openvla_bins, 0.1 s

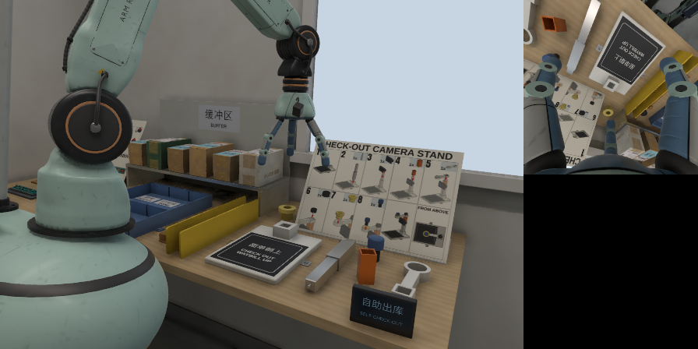R 72 -41 873, -3 97 23, -86 -14 49, 142, tips 0 -82 147, 71 41 147, -71 41 147. Base. Camera 420, 3 -97 -23

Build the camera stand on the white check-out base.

130 131 128 128 128 128 224 128 129 128 127 127 128 129 127 128 128 128 128
